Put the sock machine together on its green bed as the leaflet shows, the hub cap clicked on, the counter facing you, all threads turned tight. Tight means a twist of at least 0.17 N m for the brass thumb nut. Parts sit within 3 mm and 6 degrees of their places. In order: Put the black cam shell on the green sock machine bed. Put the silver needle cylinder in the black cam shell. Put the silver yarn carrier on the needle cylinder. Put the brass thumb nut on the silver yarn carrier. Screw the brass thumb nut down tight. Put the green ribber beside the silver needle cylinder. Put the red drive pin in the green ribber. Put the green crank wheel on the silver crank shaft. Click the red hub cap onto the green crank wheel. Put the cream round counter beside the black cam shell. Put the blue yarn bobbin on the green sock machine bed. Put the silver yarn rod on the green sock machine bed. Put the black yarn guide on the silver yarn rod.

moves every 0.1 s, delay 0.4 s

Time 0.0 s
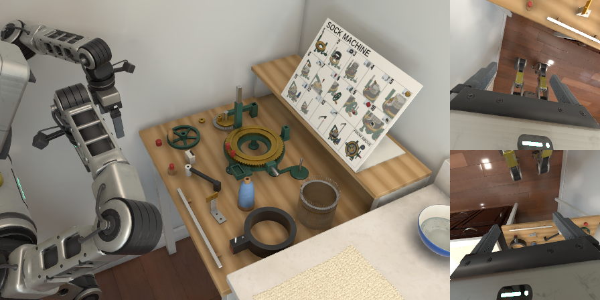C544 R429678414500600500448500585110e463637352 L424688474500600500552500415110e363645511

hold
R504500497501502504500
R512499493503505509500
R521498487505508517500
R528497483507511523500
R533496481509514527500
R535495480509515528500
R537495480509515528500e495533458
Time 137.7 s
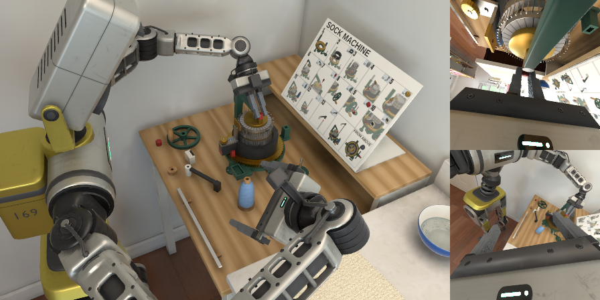C544 R512649378445548569548451573110e486647302 L530706503531571437590499543014e441660533

hold
L499492503
L497484506
L496480508500499501500
L494481509500499502515
L490485513501497505500
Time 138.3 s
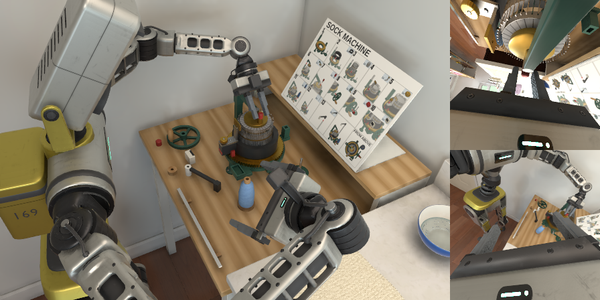C544 R512649378445548568548451573110e486647302 L530706503530571437590500543027e441660533

Re500501500 L487491515502495508500e492488503
L487496513502494508500
L490499509501495507500
L494501505
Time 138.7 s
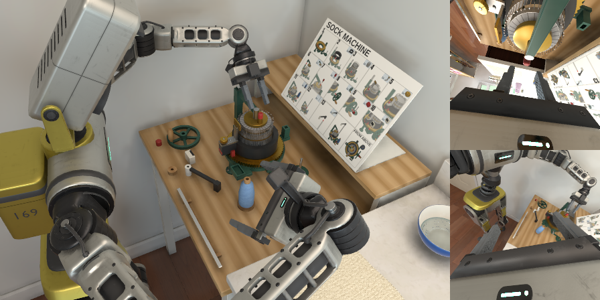C544 R512649378445548569548451573110e486647302 L528698507530572438590501545042e440657534

hold
hold
L500500500
B500500499
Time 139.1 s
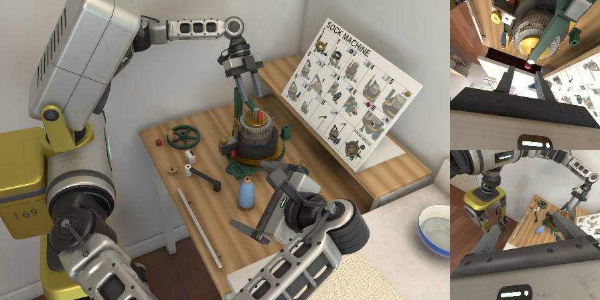C544 R512649378445548568548451573110e486647302 L523696512527577442585510551042e437654535

B500500492
B500500480
R500500499 L501500499 B500500466
B500500453
L501500498 B500500442
R500500499 B500500434
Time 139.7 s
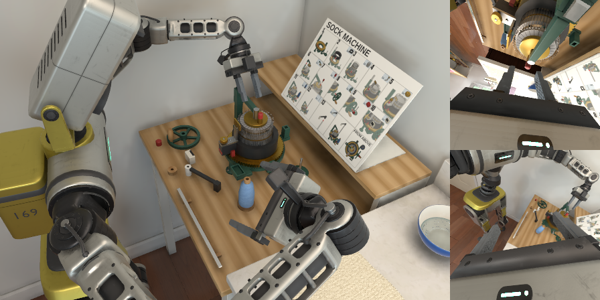C544 R512649378446548569549451572110e485647302 L523696512526577441586510551042e437654535

B500500430
R499500499 B500500428
B500500429
R500500500 B500500434
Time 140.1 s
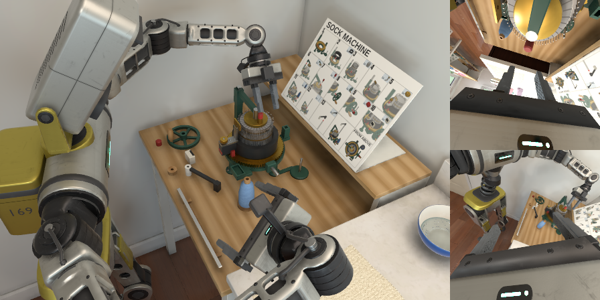C544 R506649364456548576558451565110e470647293 L536696495518577438592510539042e455654530

B500500441
B500500451
B500500463
R500500501 L500500501 B500500477
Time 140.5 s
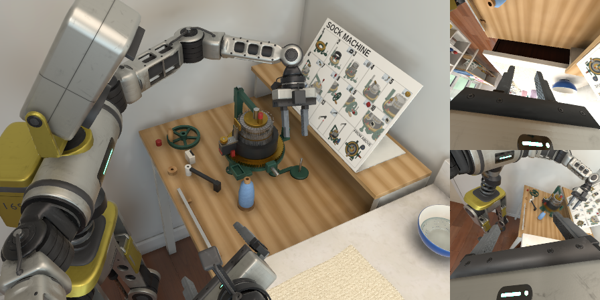C544 R494649344473548583571451551110e443647283 L552696466504577436598510518042e480654518

L500500502 B500500491
R501500501
R501500501
hold
